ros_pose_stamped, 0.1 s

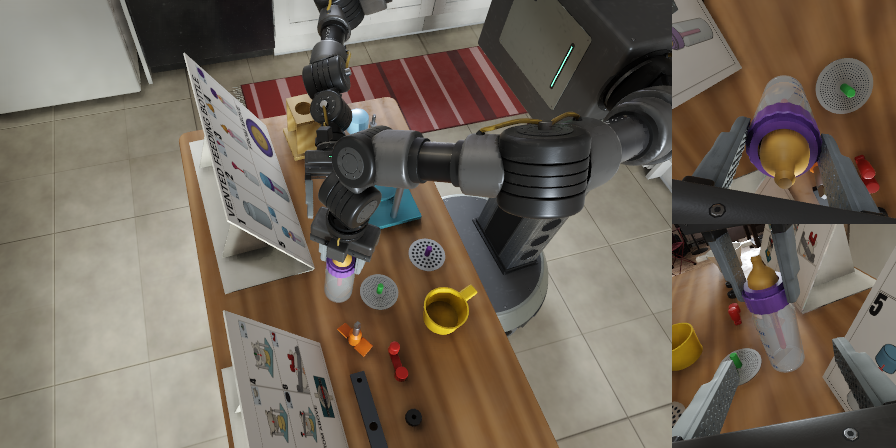R 576 110 127, 27 89 -36, 96 -29 1, 80. L 598 221 134, 0 -1 -100, -75 67 -1, 57. Camera 791 629 983, -21 -49 -85, -94 33 4
right_pose: {position: {x: 0.5760, y: 0.1096, z: 0.1265}, orientation: {x: -0.663, y: -0.493, z: -0.454, w: 0.333}}
right_gripper: {position: 0.0803}
left_pose: {position: {x: 0.5983, y: 0.2212, z: 0.1344}, orientation: {x: -0.409, y: 0.913, z: -0.004, w: 0.000}}
left_gripper: {position: 0.0568}

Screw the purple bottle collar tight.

right_pose: {position: {x: 0.5648, y: 0.0603, z: 0.1493}, orientation: {x: -0.675, y: -0.502, z: -0.436, w: 0.320}}
left_pose: {position: {x: 0.5975, y: 0.2211, z: 0.1487}, orientation: {x: -0.409, y: 0.913, z: -0.005, w: 0.001}}
left_gripper: {position: 0.0698}
